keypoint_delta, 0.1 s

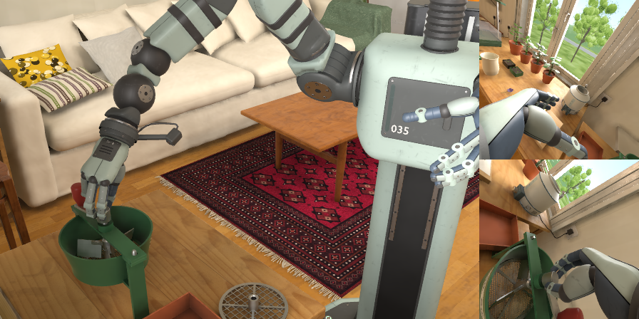R -227 476 709, -22 97 -9, -23 -14 -96, 16, tips 13 24 104, 20 52 105, 5 52 105, -8 36 47. L 231 288 580, -92 38 0, -11 -27 96, 81, tips 13 10 103, 18 -89 104, 3 -89 105, -11 -90 102. Base. Camera 668, 0 47 88, 100 0 0

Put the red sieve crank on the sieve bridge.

R500505500496498486503502515t502513496i499493498m500494498r500500500 L500500500 B500500500
